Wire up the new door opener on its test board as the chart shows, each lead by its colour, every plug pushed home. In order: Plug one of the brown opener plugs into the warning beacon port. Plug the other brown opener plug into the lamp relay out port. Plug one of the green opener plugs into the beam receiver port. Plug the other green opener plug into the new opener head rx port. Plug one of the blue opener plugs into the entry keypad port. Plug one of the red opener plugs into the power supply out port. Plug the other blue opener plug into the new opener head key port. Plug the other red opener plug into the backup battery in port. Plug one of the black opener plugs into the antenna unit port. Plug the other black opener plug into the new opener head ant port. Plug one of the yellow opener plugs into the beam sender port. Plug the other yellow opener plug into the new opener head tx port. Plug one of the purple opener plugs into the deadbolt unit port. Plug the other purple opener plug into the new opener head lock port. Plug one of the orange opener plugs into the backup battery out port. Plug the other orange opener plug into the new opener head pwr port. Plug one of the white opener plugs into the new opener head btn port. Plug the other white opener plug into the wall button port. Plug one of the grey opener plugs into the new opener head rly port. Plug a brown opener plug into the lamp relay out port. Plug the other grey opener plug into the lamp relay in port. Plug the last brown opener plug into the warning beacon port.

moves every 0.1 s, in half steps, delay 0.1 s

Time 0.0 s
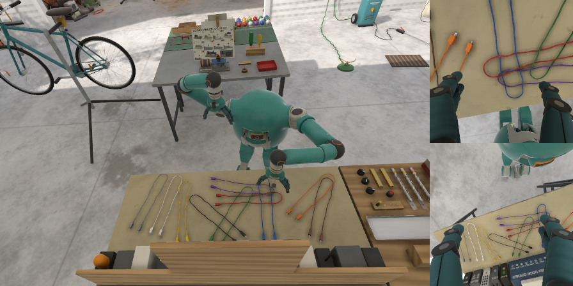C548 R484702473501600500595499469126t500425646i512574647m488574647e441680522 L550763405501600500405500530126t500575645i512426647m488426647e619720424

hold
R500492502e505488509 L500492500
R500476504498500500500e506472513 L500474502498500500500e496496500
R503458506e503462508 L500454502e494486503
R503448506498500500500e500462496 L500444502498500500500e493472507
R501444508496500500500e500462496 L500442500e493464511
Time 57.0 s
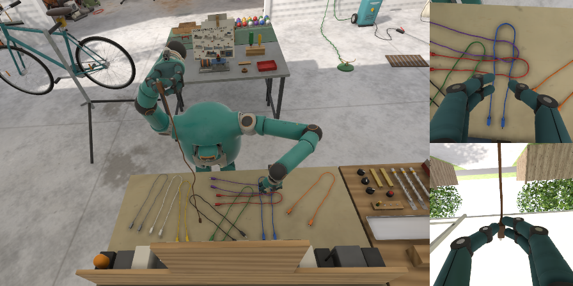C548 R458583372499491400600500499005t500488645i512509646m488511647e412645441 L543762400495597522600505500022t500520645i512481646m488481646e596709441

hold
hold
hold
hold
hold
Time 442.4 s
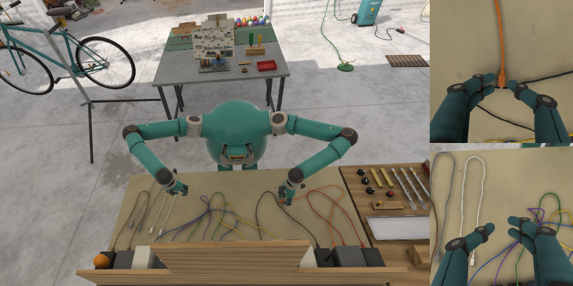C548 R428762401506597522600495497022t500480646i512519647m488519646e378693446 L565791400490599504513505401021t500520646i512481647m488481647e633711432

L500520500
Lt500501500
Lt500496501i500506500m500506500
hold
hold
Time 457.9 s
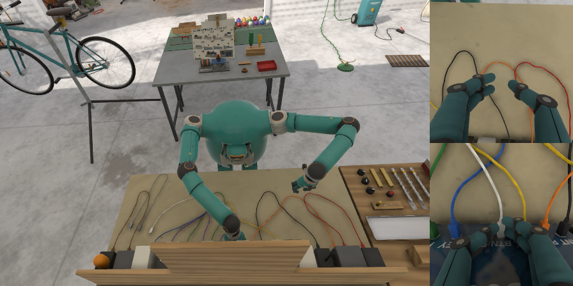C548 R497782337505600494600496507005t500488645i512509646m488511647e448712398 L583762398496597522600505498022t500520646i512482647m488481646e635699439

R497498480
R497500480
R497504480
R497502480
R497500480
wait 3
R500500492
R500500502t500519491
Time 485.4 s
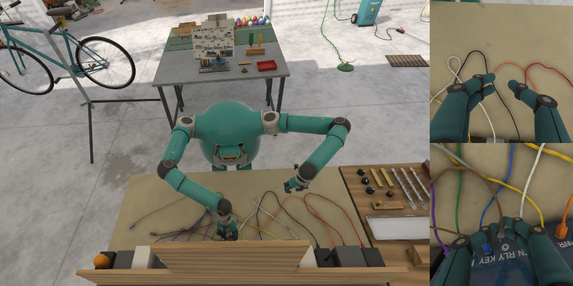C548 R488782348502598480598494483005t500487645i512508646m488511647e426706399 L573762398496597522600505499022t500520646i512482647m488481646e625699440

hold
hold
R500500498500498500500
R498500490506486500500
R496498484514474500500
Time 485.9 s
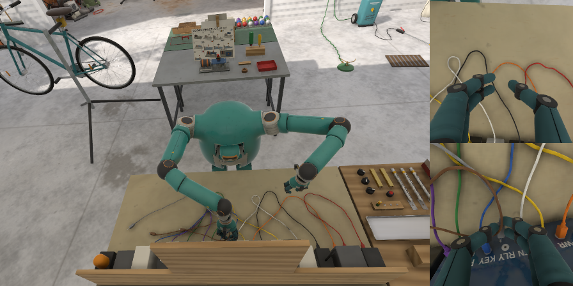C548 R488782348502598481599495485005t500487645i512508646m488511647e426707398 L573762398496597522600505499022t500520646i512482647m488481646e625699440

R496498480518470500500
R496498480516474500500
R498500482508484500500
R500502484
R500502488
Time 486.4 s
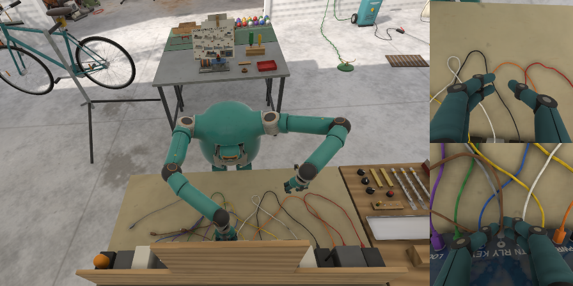C548 R487782343505600494600495505005t500487645i512508646m488511647e431712397 L573762398496597522600505499022t500520646i512482647m488481646e625699440

R500502490
R500500488
R500498486
R500498478t500517492i500489494m500487494
R499498468t500519491i500487494m500485493
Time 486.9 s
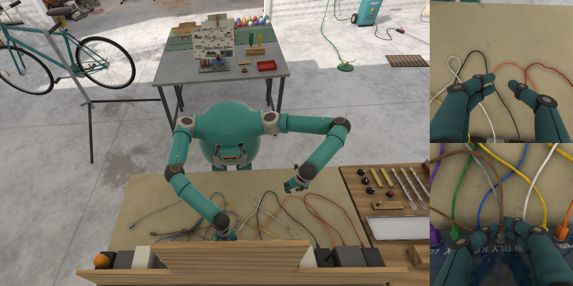C548 R487782340505600494600495505005t500487645i512508646m488511647e434713397 L573762398496597522600505499022t500520646i512482647m488481646e625699440

R500500474t500521490i500485493m500483493
Rt500522489m500483492
hold
hold
R498496484
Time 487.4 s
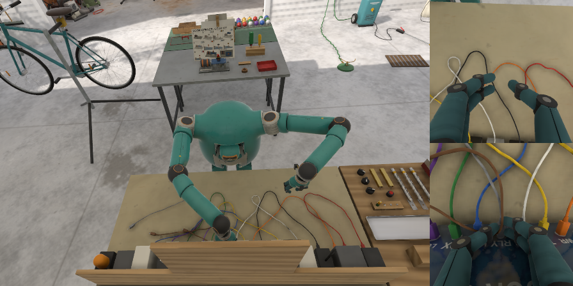C548 R487782338505600495600495505005t500488645i512508646m488511647e436714397 L573762398496597522600505499022t500520646i512482647m488481646e625699440

R498494480
hold
hold
R498500480
R498502480
hold
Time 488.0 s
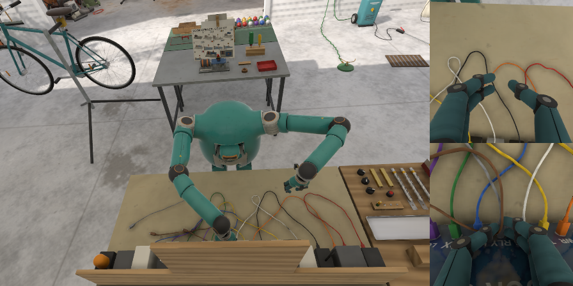C548 R487782338505600496600495505005t500488645i512508646m488511647e437715397 L573762398496597522600505499022t500520646i512482647m488481646e625699440

R498498480
hold
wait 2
R498498492e496488500
R500500502t500521489i500485493
R500500502t500515492i500491495m500488494
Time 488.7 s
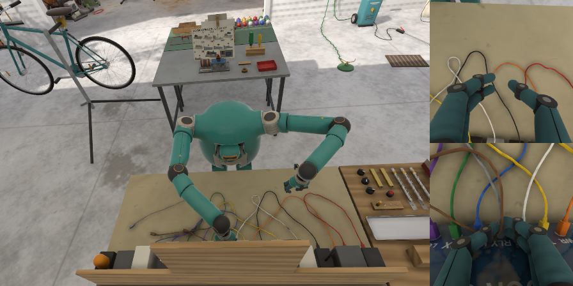C548 R487782338505600494600495505005t500488645i512508646m488511647e436713397 L573762398495597522600505499022t500520646i512482647m488481646e625699440

Rt500503498i500502499m500498498
Rt500495500i500509500m500505499
Rt500493501i500510501m500506500
Ri500509501m500506500
Ri500504500m500503500
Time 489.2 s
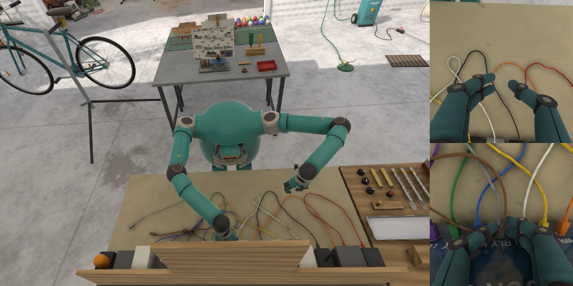C548 R487782338505600494600495505018t500482646i512517646m488517646e435713397 L573762398496597522600505499022t500520646i512482647m488481646e625699440

Rt500499500i500501500
Rm500499500
hold
hold
R500482500
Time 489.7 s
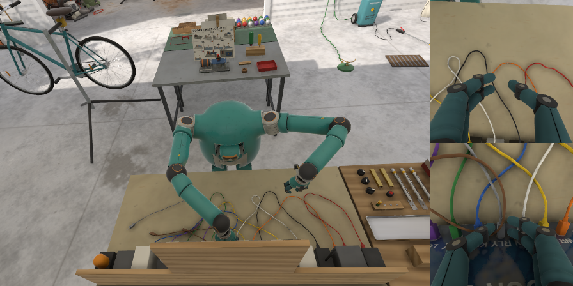C548 R487782338505600494600495505020t500481646i512518646m488517646e435713397 L573762398496597522600505499022t500520646i512482647m488481646e625699440

R500464500
R500458500
R500458504t500501499
R500450508
R500444512
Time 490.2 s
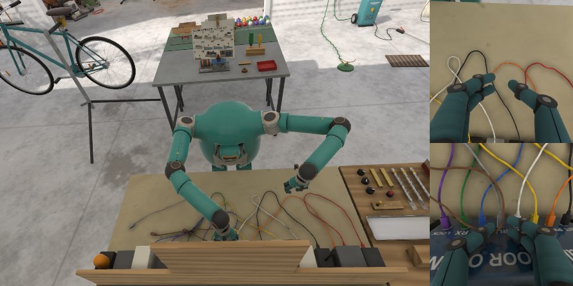C548 R487770339505600494600495505020t500481645i512518646m488517646e434707398 L573762398496597522600505499022t500520646i512482647m488481646e625699440

R500444512t500501500e494464506
R500452512
R500474506
R500492502
hold
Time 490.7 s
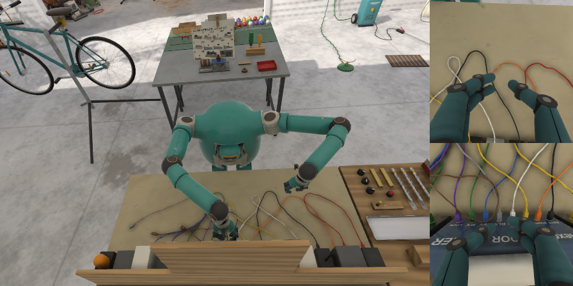C548 R487761341505600494600495505019t500482645i512518646m488517646e432701399 L573762398496597522600505499022t500520646i512482647m488481646e625699440

hold
hold
R476502506t500499500
R448502513500504500500
R418502519500508500500
R396502526500508500500m500501500e398486528
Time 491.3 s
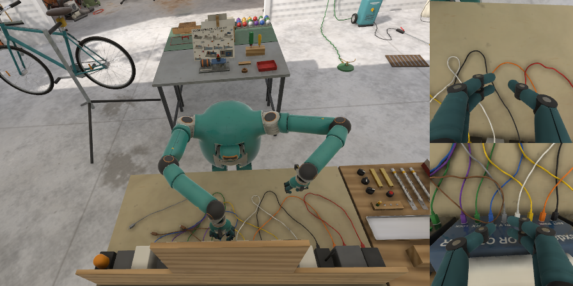C548 R480761343505600493600495503019t500481645i512518646m488517646e421700401 L573762398495597522600505499022t500520646i512482647m488481646e625699440

R384502530500508500500e393486538
R382500532500510500500e397490546
R380502530500510500500e403492552
R380504530500508500500e411494555
R378504532500508500500
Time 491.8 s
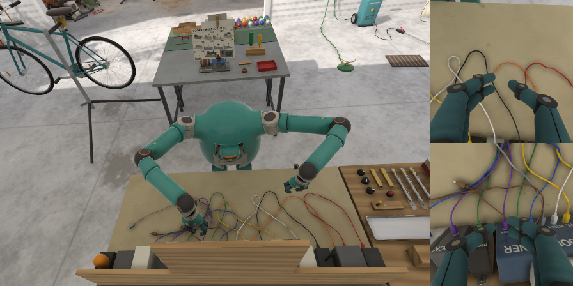C548 R447762351505600492600495494020t500481645i512518646m488518646e393697414 L573762398495597522600505499022t500520646i512482647m488481646e625699440

R378498530498510500500
R380502530500510502500
R380502530500510502500
R380502530500510500500e449496565
R378502530500510500500
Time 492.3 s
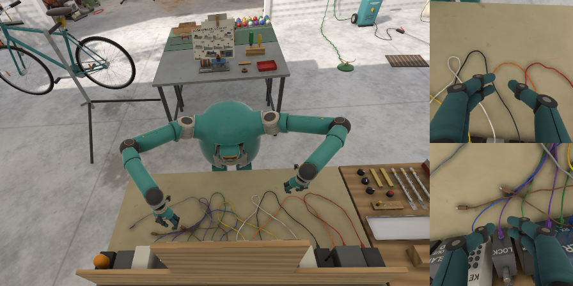C548 R414762360504599490599495485020t500481645i512518646m488518646e374698433 L573762398495597522600505499022t500520646i512482647m488481646e625699440

R380502530498510500500
R380504530498510502500t500499500i500501500m500501500
R380502530500508502500
R382502530500508502500
R386506528498510502500
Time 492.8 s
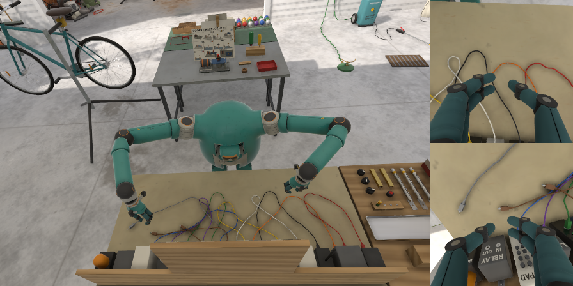C548 R380763368503599489597495476022t500480645i512519646m488519646e365699449 L573762398495597522600505499022t500520646i512482647m488481646e625699440

R394510526498510500500
R416512521500506500500
R442510515500504502500
R470506508
R490502502
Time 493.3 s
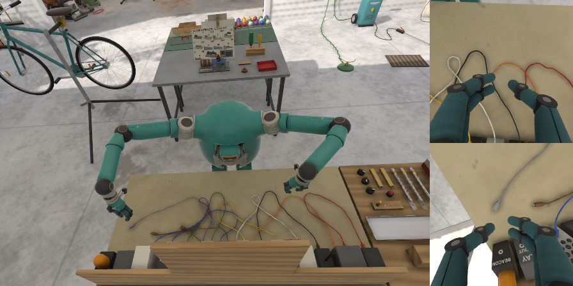C548 R357765374502599488595495470022t500480645i512519646m488519646e362700455 L573762398496597522600505499022t500520646i512482647m488481646e625699440

hold
hold
hold
B500499500
B500493500
B499486500
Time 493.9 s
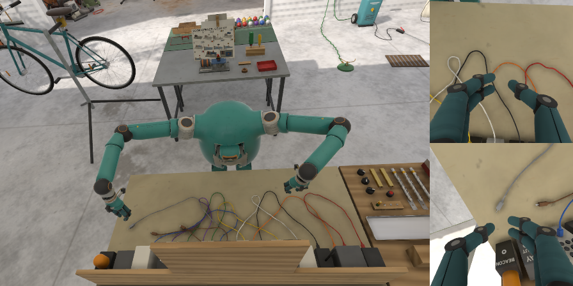C548 R356765374501599488595496470022t500480645i512519646m488519646e361700455 L573762398495597522600505499022t500520646i512482647m488481646e624699440

B499479500
B499474500
B499470501
B499468501
B499468500
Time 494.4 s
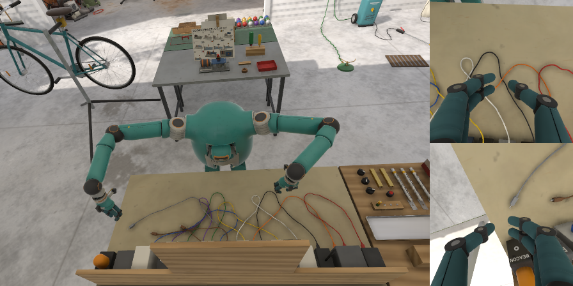C548 R342765374501599488595495470022t500480645i512519646m488519646e347700456 L558762399495597522600505499022t500520646i512482647m488481646e610699441

B499470500
B499473500
B499478500
B499484500
B500492500
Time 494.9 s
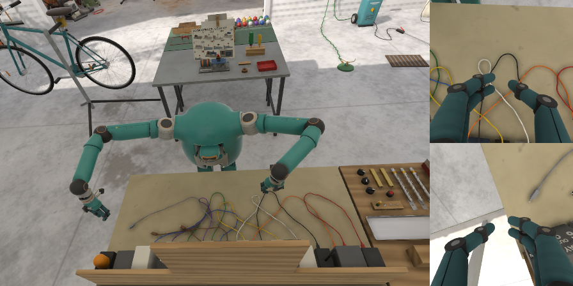C548 R327765375501599488595495470022t500480645i512519646m488519646e333700457 L544762400496597522600505499022t500520646i512482647m488481646e596699442

hold
hold
hold
hold
hold
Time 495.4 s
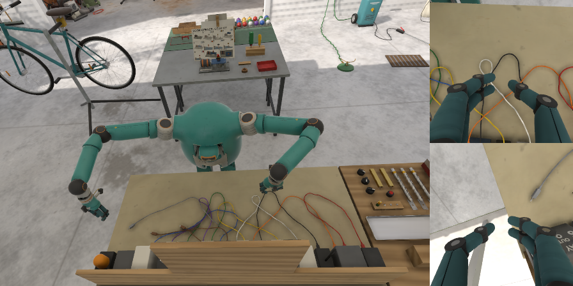C548 R327765375501599488595495470022t500480645i512519646m488519646e333700457 L544762399495597522600505499022t500520646i512482647m488481646e595699442

hold
hold
R524502496500516500500
R550506491500534500500
R574508485500548500500
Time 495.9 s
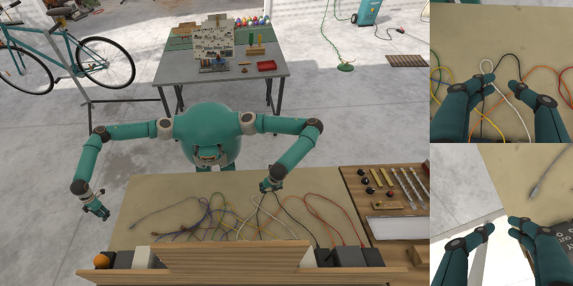C548 R333766374500599488591495458022t500480645i512519646m488519646e333700456 L544762399496597522600505499022t500520646i512482647m488481646e595699442

R588510483500558500500
R594512481500564500500
R594512481500564498500
R596510481500564498500e521498450
R596510483500566500500e529494444
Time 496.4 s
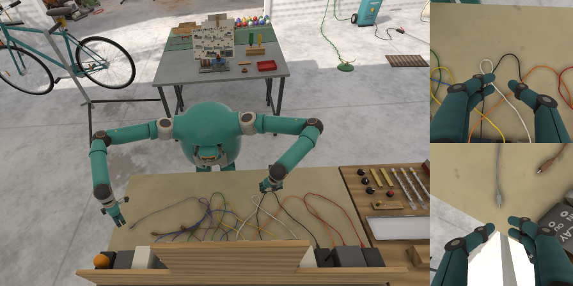C548 R358769369493599490553495415022t500480645i512519646m488519646e337700445 L544762399496597522600505499022t500520646i512482647m488481646e595699442

R594512483500566500500
R594514481500566500500
R592514481500564500500
R590514481500562498500
R574514485500552498500
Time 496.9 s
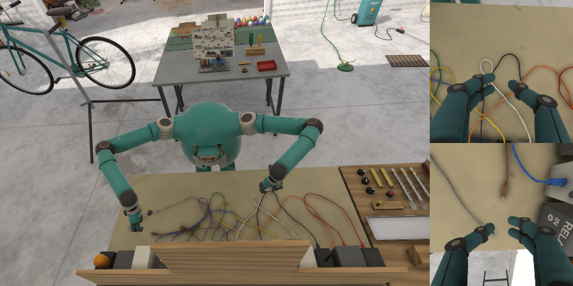C548 R384772364487599496494495400022t500480645i512519646m488519646e348702427 L544762399496597522600505499022t500520646i512482647m488481646e595699442

R554512489500538500500
R528506496500520500500
hold
hold
hold
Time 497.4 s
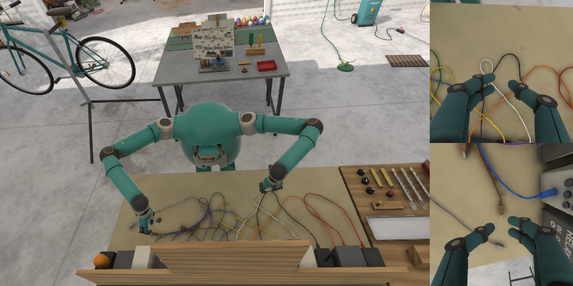C548 R391774363487599498477495403022t500480645i512519646m488519646e353703422 L544762399496597522600505499022t500520646i512482647m488481646e595699442

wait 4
R498500500
hold
hold
hold
R504528496
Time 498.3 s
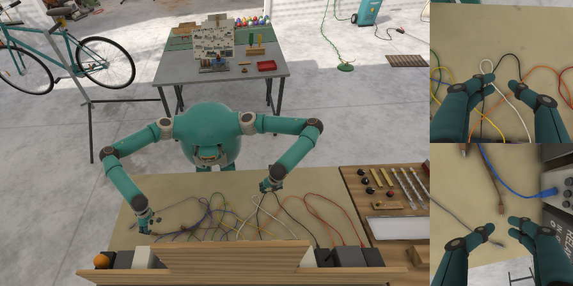C548 R391774363487599498477495403022t500480645i512519646m488519646e353703422 L544762399495597522600505499022t500520646i512482647m488481646e595699442

R508556494498498498500e508518488
R508570492
R508566492
R504558498
R502544500
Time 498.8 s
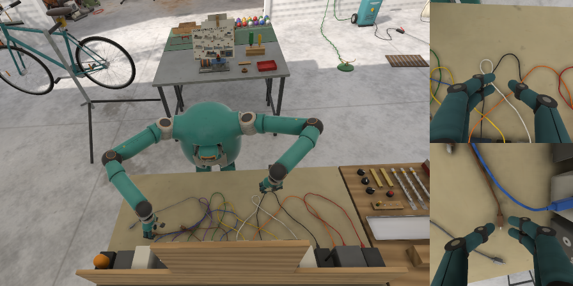C548 R393789361488599498478495403022t500480645i512519646m488519646e355710419 L544762399496597522600505499022t500520646i512482647m488481646e595699442

R500526500
hold
hold
Rt500503501i500496500m500496500
Rm500495500
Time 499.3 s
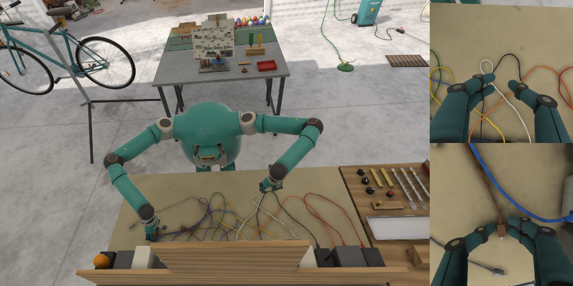C548 R393793361488599497478495403021t500481645i512518646m488518646e355711418 L544762400495597522600505499022t500520646i512482647m488481646e595699442

Rt500504501i500495500
Rt500505500i500495500m500495500
Rt500505500i500495500m500495500
Rt500506500i500495500m500495500
Rt500505500i500495500m500495500
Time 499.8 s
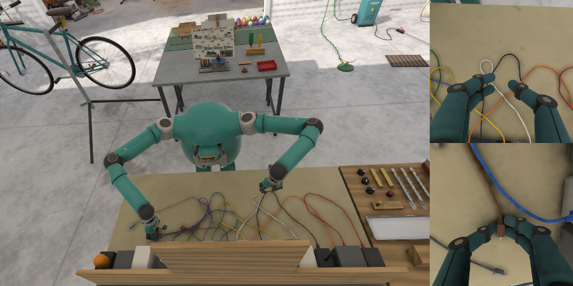C548 R393793361488599498478495403010t500485646i512511647m488512647e355711418 L544762400495597522600505499022t500520646i512482647m488481646e595699442

Rt500500499i500495500m500500499
Rt500504498i500498499m500497498
Rt500509496i500496497m500494497
Rt500514495i500493497m500490497
Rt500515494i500492496m500490496
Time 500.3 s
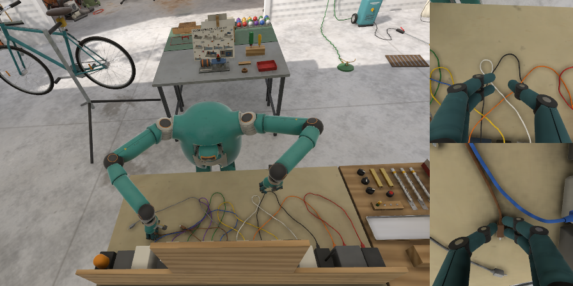C548 R393793361488599497478495403007t500486645i512509646m488511646e355711418 L544762400495597522600505499022t500520646i512482647m488481646e595699442

Ri500491496
Rt500513495m500490496
hold
hold
hold
R498482500t500515493i500490495m500488495
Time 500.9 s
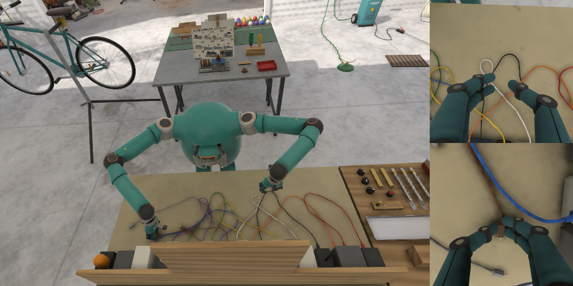C548 R393793361488599497478495403006t500487645i512509646m488511646e355711418 L544762400495597522600505499022t500520646i512482647m488481646e595699442

R496460498500496500500t500520491i500486494m500484493
R492444498500482498500t500521490
R484446500500466500500
R476464498500450500500i500485493m500483493e482478522
R470484496500440500500e480486522
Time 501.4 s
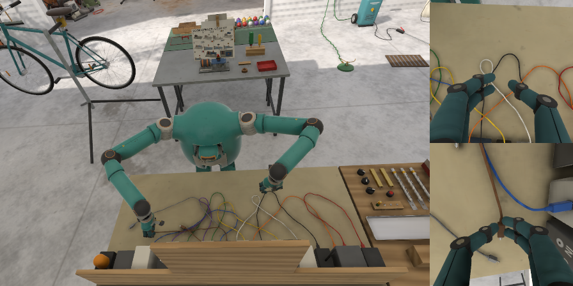C548 R390782361489599495496495400005t500488645i512509646m488511647e352706422 L544762399495597522600505499022t500520646i512482647m488481646e595699442

R468494496500436500500
R470496496500436500500
R470494496500436500500
R468496498500436500500
R468496496500436500500
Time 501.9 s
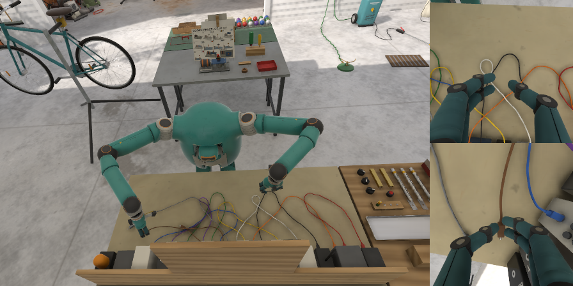C548 R382780360494599490554495416005t500488645i512509646m488511647e346706429 L544762399495597522600505499022t500520646i512482647m488481646e595699442

R468496496500436500500e486498518
R468494496500436500500e488498516
R470494496500436500500e490500514
R470498494500436500500e490502514
R470498490500436500500
